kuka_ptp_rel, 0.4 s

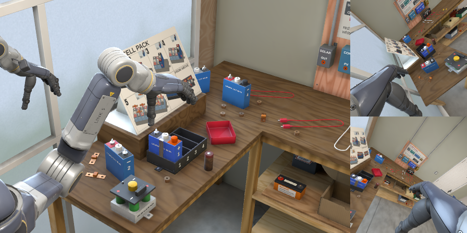R joints -29 77 26 84 -39 -99 -10, 617 -146 455, 23 -3 -97, 96 -12 24, 96, tips 15 -12 123, 21 106 124, 4 106 125, -13 107 122, -28 104 102. L joints 36 62 -25 101 36 -116 12, 517 289 359, 0 0 -100, -100 0 0, 96, tips 15 12 123, 21 -106 124, 4 -106 125, -13 -107 122, -28 -104 102. Torso joints 634. Base. Camera -164 -868 1085, 64 57 -52, 67 -74 1

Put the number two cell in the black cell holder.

R: PTP_REL {A1 8.20, A2 -6.93, A3 -20.59, A4 -3.89, A5 14.46, A6 -0.09, A7 19.77}
L: PTP_REL {A1 0.05, A2 -0.19, A3 -0.06, A4 0.10, A5 -0.06, A6 0.09, A7 -0.03}
SET_torso({t1 1.0})
